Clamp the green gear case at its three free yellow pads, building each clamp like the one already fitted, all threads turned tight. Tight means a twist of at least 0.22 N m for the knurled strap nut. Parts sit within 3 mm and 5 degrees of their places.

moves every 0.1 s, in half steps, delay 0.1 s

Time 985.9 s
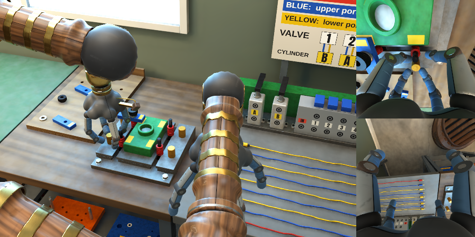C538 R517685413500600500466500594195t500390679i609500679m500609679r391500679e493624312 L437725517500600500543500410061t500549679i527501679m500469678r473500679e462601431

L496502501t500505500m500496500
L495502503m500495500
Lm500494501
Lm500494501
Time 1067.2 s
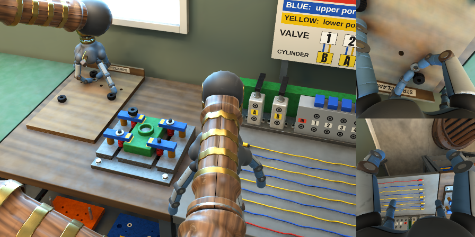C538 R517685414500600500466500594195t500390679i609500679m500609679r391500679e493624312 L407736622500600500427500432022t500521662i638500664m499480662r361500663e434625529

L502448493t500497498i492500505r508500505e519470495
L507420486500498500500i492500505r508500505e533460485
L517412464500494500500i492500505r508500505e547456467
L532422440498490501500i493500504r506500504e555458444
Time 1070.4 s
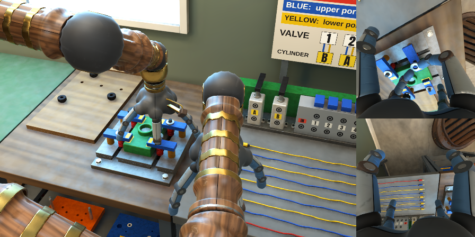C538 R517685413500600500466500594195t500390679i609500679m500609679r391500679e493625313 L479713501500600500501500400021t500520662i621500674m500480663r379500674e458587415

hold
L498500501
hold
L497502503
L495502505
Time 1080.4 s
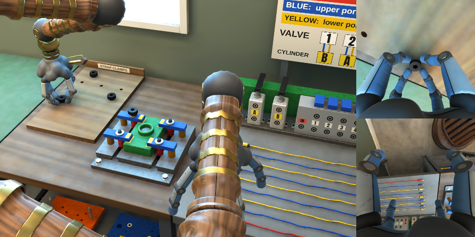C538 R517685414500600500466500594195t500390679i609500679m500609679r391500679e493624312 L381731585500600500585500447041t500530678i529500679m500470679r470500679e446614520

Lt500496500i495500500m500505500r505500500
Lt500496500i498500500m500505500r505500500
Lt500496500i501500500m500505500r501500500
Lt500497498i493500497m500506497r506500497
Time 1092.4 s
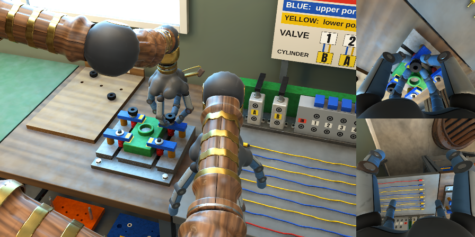C538 R517685413500600500466500594195t500390679i609500679m500609679r391500679e493624312 L487713526501600500594500466042t500531679i530500678m500469678r470500678e463599434

L498498501500404500500e506486513
L496500501500406500500
L498498501500406500500e506486513
L496498501500404500500
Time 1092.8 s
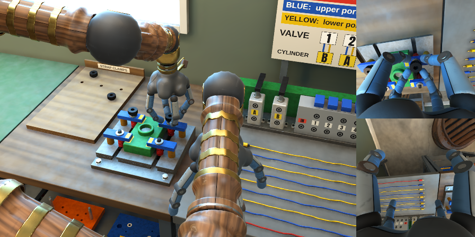C538 R517685413500600500466500594195t500390679i609500679m500609679r391500679e493623312 L487713526500600500593500537042t500531679i530500678m500469678r470500678e464595436

L496498501500404500500e506484515
L496500501499408498500
L498498501499438498500
L498500501500476500500
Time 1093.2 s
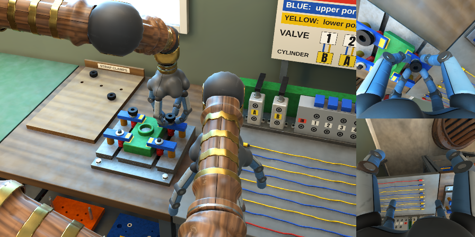C538 R517685413500600500466500594195t500390679i609500679m500609679r391500679e493624312 L487713526501600500545499589042t500531679i530500678m500469678r470500678e465591438

hold
hold
Lt500499500i499500500m500501500
L496498501500504500500t500496500i496500500m500504500r504500500
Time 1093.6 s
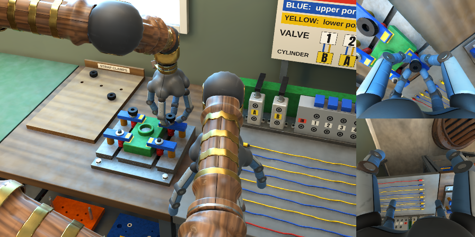C538 R517685413500600500466500594195t500390679i609500679m500609679r391500679e493624312 L488713526500600501535499594042t500531679i530500678m500469678r470500678e465591438

Lt500496500
L496500501500506500500t500496500i496500500m500504500
L496502501500520500500t500496500i496500500m500504500r504500500
L498502501500536500500t500496500i496500500m500504500r504500500
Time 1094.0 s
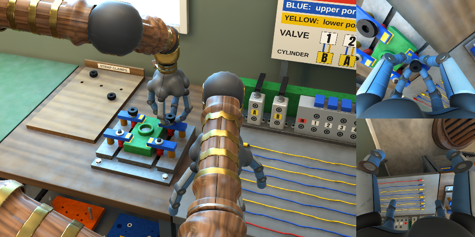C538 R517685413500600500466500594195t500390679i609500679m500609679r391500679e493624312 L487713526500600501538499592034t500527679i526500678m500473678r473500678e465591437

L498500501500560500500t500501500i496500500m500499500r499500500e499512502
L496500501500584500500t500496498i494500497m500506497r506499497
L497500503500594500500t500488494i484501491m500517491r517499491e499516502
L496500501500594500500t500482490i475501484m500526485r527499485
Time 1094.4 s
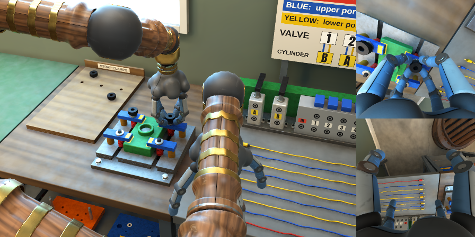C538 R517685413500600500466500594195t500390679i609500679m500609679r391500679e493623312 L487713526500600501574500567032t500525679i524499679m500474679r474501679e464593436

L498498501500594500500t500481489i473501483m500527484r528500483
L498498501500594500500i474501484r527500484e495524497
L497496503500594500500
L497496503500594500500e496522499
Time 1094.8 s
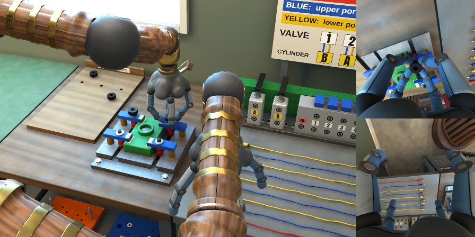C538 R517685413500600500466500594195t500390679i609500679m500609679r391500679e493624312 L488714526500600500600500502027t500523678i523499678m500476678r476500678e463597435

L496498501500594500500
L496498501500594500500e496520499
L496498501500594500500
L496498501500596500500
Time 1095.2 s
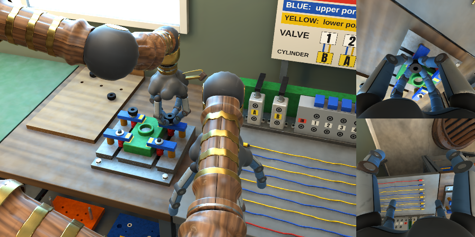C538 R517685413500600500466500594195t500390679i609500679m500609679r391500679e493624312 L487714526500600500577500436027t500523678i523499678m500476678r476501678e462602433

L497496503500598500500e494526500
L496498501500598500500
L497498503500598500500e492528500
L496496501500598500500
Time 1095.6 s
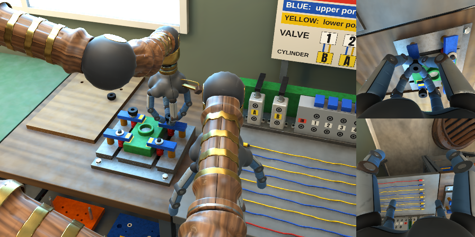C538 R517685413500600500466500594195t500390679i609500679m500609679r391500679e493624312 L487714526500600500514500401027t500523678i523499678m500476678r476501678e460607431

L497496503500598500500e489532499
L497496503500598500500
L496496501500598500500e490532501
L498496501500598500500
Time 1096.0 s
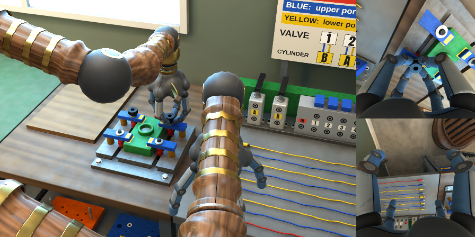C538 R517685413500600500466500594195t500390679i609500679m500609679r391500679e493624312 L487714526500600500443500418027t500523678i523499678m500476678r476501678e457614430

L499496502500600500500e486534502
L497496503500600500500
L497496503500598500500e487534506
L496496501500598500500
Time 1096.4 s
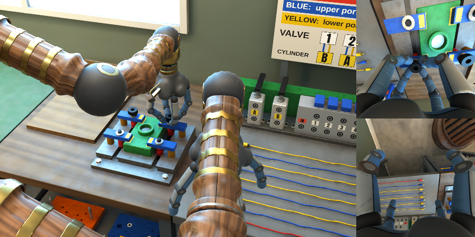C538 R517685413500600500466500594195t500390679i609500679m500609679r391500679e493623312 L487714526500600500402500480027t500523678i523499678m500476678r476500678e454622429

L498496501499598498500e483538505
L496496501499600498500
L496496501502602499500e479542508
L496496501502602499500
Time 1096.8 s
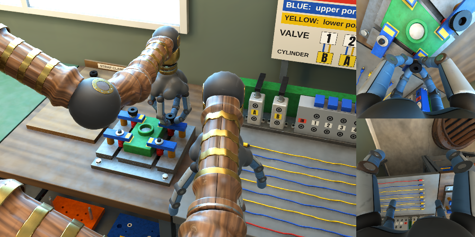C538 R517685413500600500466500594195t500390679i609500679m500609679r391500679e493623312 L487714526500600500415500552027t500523678i523499678m500476678r476500678e450631429

L498496501500602500500e479542514
L499496502500588500500
L497496503499548498500
hold
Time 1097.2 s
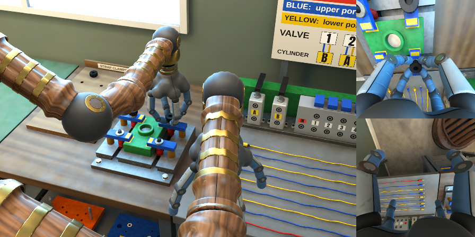C538 R517685413500600500466500594195t500390679i609500679m500609679r391500679e493624312 L487714526500600501472499596027t500523678i523499678m500476678r476500678e444640431

Lt500483491i477501486m501525486r525500485
L498496501t500488494i483501491m501518491r519500490
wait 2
L498494501m500518490
L498492501
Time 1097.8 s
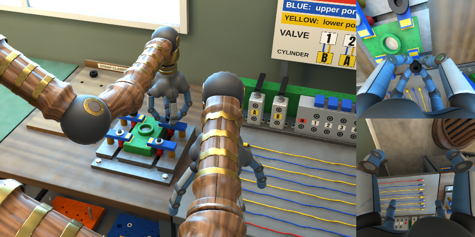C538 R517685413500600500466500594195t500390679i609500679m500609679r391500679e493623312 L487714526500600500477500597028t500524678i523500678m500476678r476500678e444641431

Lt500487493i482500490m500519490r520500489
Lt500485491i479500488m500522487r523500487
Lt500483490i476500486m500525486r525500485
Li477500487m500524486r525500486
L498492501500500500500t500493497i489500495m500511495r511500495
Lt500501500i501500500m500499500r499500500
L498494501500498500500t500501500i501500500r499500500
L498494501500496500500t500502499i501500499m500499499r498500499
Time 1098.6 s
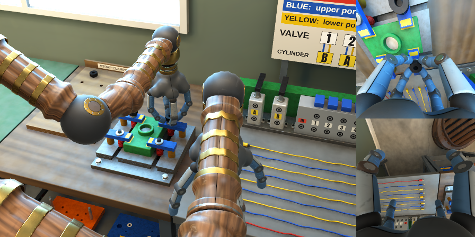C538 R517685413500600500466500594195t500390679i609500679m500609679r391500679e493623312 L487714526500600500477500597030t500524679i524499679m500475678r475500679e444641431

L498498501500492500500i501500499m500498499r498500499
L498500501500482500500t500503500i503500500m500496500r496500500e511486503
L497500503500454500500m500497500r498500500
L496498501500422500500e524462498
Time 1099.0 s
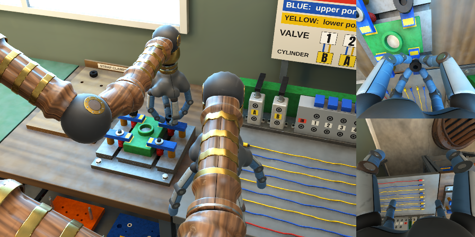C538 R517685413500600500466500594195t500390679i609500679m500609679r391500679e493624312 L488713526500600500470500595035t500527678i527499678m500473678r472500678e445639430

L496500501500406500500t500501500i502500499r499500500
L498498501499402498500t500501500i502500500m500499501r499500501e527456499
L496498501500400500500t500502500r498500501
L498498501500400500500m500499501e524456504
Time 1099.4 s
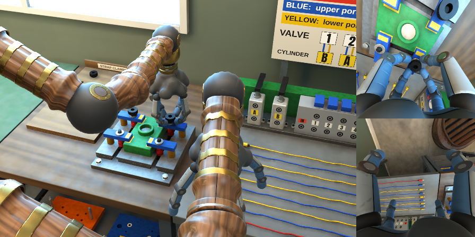C538 R517685413500600500466500594195t500390679i609500679m500609679r391500679e493624312 L488713526501600500418500557039t500529678i529499678m500471678r471500678e450631429

L498498501500400500500
L496498501500400500500e520460507
L496500501500402500500
L498498501500402500500e519462509
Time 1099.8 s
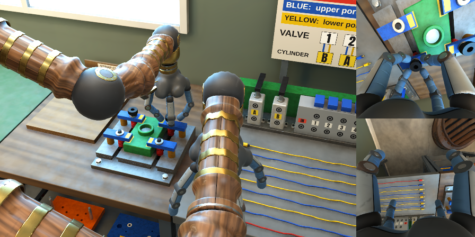C538 R517685413500600500466500594195t500390679i609500679m500609679r391500679e493624312 L487713526500600500401500484042t500531678i530499679m500470679r470500679e454622429

L498498501500400500500
L499498502500400500500
L497498503500400500500e516466512
L498498501499402498500
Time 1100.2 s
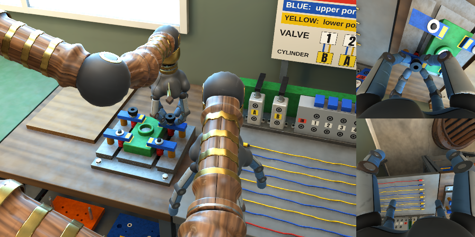C538 R517685413500600500466500594195t500390679i609500679m500609679r391500679e493624312 L488713526500600501439500420042t500531678i530499679m500470679r470500679e457614430

L498498501499404498500
L496500501500406500500e512474513
L496498501498406501500
L498498501500406500500
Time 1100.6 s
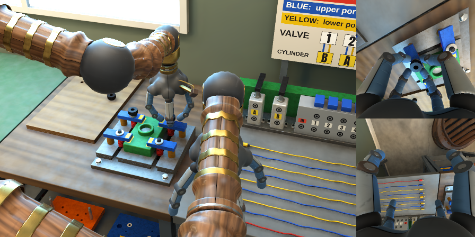C538 R517685413500600500466500594195t500390679i609500679m500609679r391500679e493624312 L488713526500600500509500400042t500531678i530499679m500470679r470500679e460607431

L496498501500406500500e510476514
L498498501500404500500
L498498501500404500500
L496498501500406500500e508480514
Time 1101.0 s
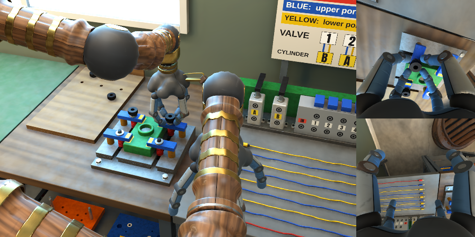C538 R517685413500600500466500594195t500390679i609500679m500609679r391500679e493624312 L488713526500600500573500431042t500531678i530499679m500470679r470500679e462601433

L496498501499406498500
L498500501499404498500
L498500501500404500500e505486511
L496498501500406500500
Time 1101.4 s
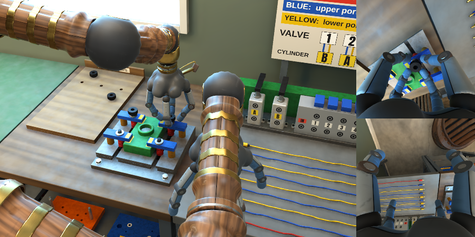C538 R517685413500600500466500594195t500390679i609500679m500609679r391500679e493624312 L488713526501600500600499497042t500531678i530499679m500470679r470500679e463597435

L496498501500406500500e506484513
L498498501500404500500
L499498502500404500500
L496500501500406500500e506486513
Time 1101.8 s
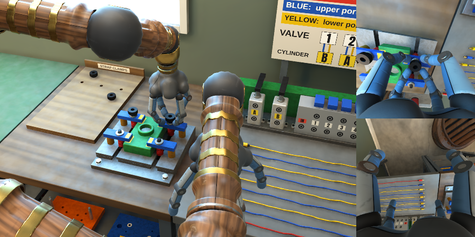C538 R517685413500600500466500594195t500390679i609500679m500609679r391500679e493623312 L488713526501600500577499564042t500531678i530499679m500470679r470500679e464593437

L498498501500428500500
L498498501500466500500
hold
hold
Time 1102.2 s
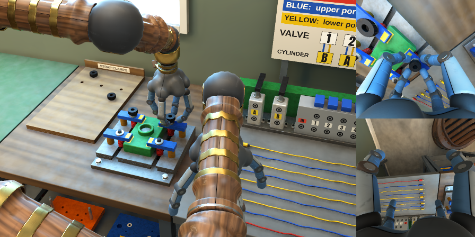C538 R517685413500600500466500594195t500390679i609500679m500609679r391500679e493624312 L488713526500600501535499593042t500531678i530499679m500470679r470500679e465590438

hold
hold
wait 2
L496502501
hold
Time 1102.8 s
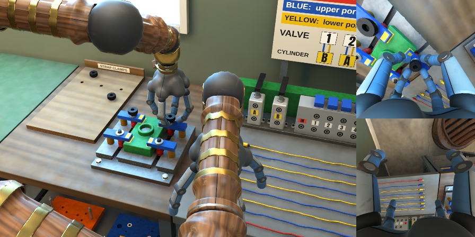C538 R517685413500600500466500594195t500390679i609500679m500609679r391500679e493624312 L488713526500600500536499593042t500531678i530499679m500470679r470500679e465590438

hold
L499498502
Lt500498500i498501500m500503500r502500500
Lt500496500i496501500m500505500r505500500
Li495500500m500505500
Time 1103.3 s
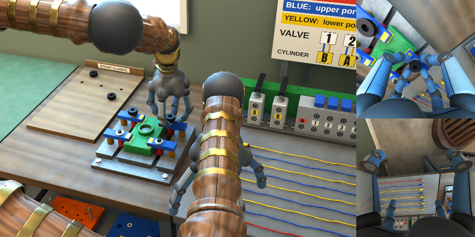C538 R517685413500600500466500594195t500390679i609500679m500609679r391500679e493624312 L488713526500600500536499593041t500530678i530500679m500470679r470500679e465591438

L496500501500502500500t500496501i495500500m500505500r505500500
L496500501500508500500t500496501i495500500m500505500r505500500
L498500501500520500500t500496500i500499500m500501500r502500500
L498502501500536500500t500496498i494500497m500507497r506499497
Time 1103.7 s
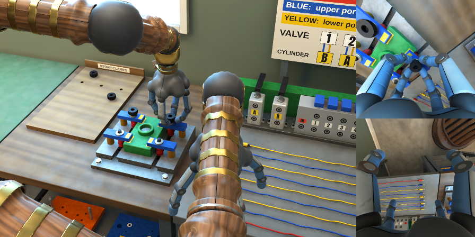C538 R517685413500600500466500594195t500390679i609500679m500609679r391500679e493624312 L488713526500600501538500592031t500526679i525500679m500475680r475500679e465591438

L496502501500560500500t500489494i483501491m501518490r517499491
L496500501500582500500t500483489i473501484m501528483r526499484e499514502
L498500501499592498500t500481489i471501483m501530482r528499483
L499500502499594498500
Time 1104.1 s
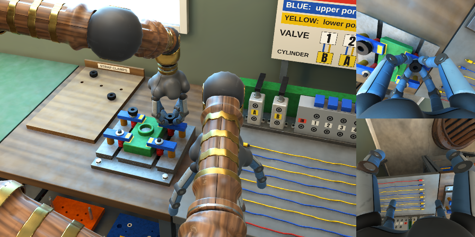C538 R517685413500600500466500594195t500390679i609500679m500609679r391500679e493624312 L488714526500600501574500568028t500523678i524499678m500476679r477501678e464593437

L497498503500596500500e495524497
L498498501500594500500m502529483r527498484
L498498501500594500500t500482490e495520497
L496498501500594500500
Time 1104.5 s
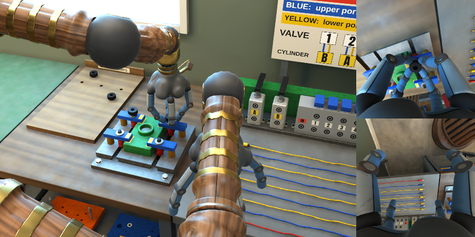C538 R517685413500600500466500594195t500390679i609500679m500609679r391500679e493623312 L488714526500600500600500503027t500523678i523499678m499477678r477501678e463598435

L498498501500594500500e495522497
L498498501499594498500
L496498501499594498500e496522499
L497498503500596500500
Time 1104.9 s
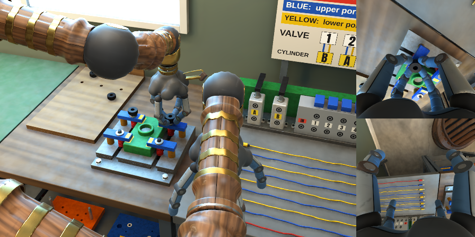C538 R517685413500600500466500594195t500390679i609500679m500609679r391500679e493623312 L488714526500600500577500436027t500523678i523499678m500477679r477501678e462602433

L499498502500598500500e494526500
L498498501500598500500
L496498501500598500500i472502483m502529482r527497484e491528498
L496498501500598500500
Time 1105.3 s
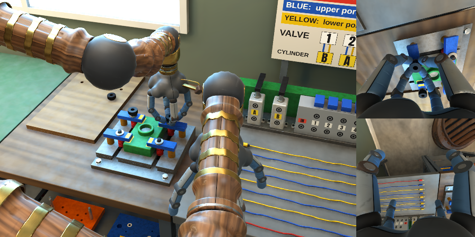C538 R517685413500600500466500594195t500390679i609500679m500609679r391500679e493624312 L488714526500600500514500401027t500523678i523499678m499477679r477501678e460607431

L499498502500600500500e489532499
L498498501500600500500
L496498501500598500500e490530501
L496498501500598500500
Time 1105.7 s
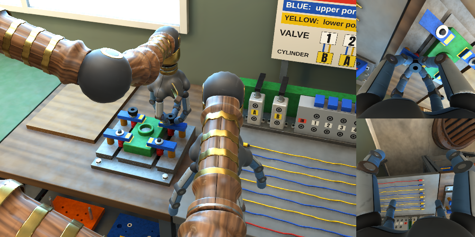C538 R517685413500600500466500594195t500390679i609500679m500609679r391500679e493624312 L488714526500600500442500418027t500523678i524500678m500477679r477500678e457614430

L496498501500598500500
L498498501500598500500e486536504
L499498502500598500500
L496498501500598500500e485538506
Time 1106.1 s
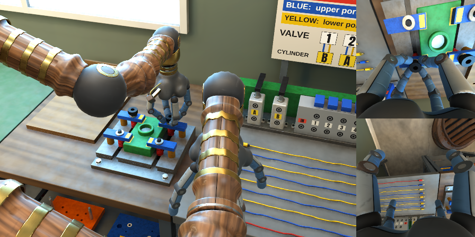C538 R517685413500600500466500594195t500390679i609500679m500609679r391500679e493624312 L488714526500600501402500479027t500523678i524500678m500477679r477500678e454622429

L496498501500600500500
L498498501500600500500e482540509
L496498501500600500500
L497498503499602498500e478542512
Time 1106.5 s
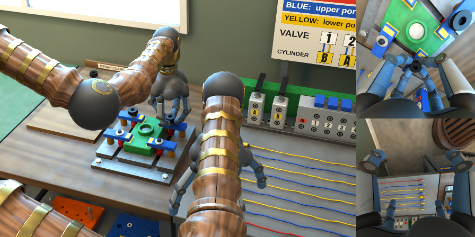C538 R517685413500600500466500594195t500390679i609500679m500609679r391500679e493624312 L488714526500600500414500552027t500523678i524500678m500477679r477500678e450631429

L499496502499604498500
L498496501500588500500e483534513
L496496501500546500500
L496498501499512498500
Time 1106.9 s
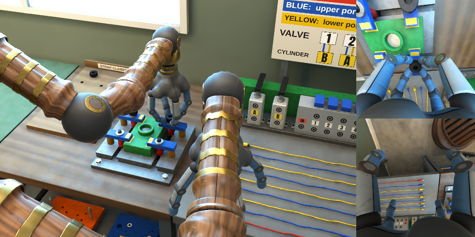C538 R517685413500600500466500594195t500390679i609500679m500609679r391500679e493624312 L488714526500600500472500596027t500523678i524500678m500477679r477500678e445640431

hold
L498496501500500500500
Lt500489494i483501491m502518490r517498491
Lt500498499i497500499m500503499r503500499
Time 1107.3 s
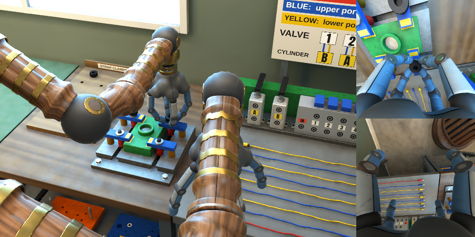C538 R517685413500600500466500594195t500390679i609500679m500609679r391500679e493624312 L488714526500600500477500597027t500523678i524500678m500477679r477500678e444640431

L496496501500498500500t500501500i501500500m500499500r499500500
L496498501500496500500t500501500i501500500m500499500r499500500
L496498501499494498500t500502499i501500499m500499499r499500499
L498498501499486498500t500502499i502500499m500498499r498500499
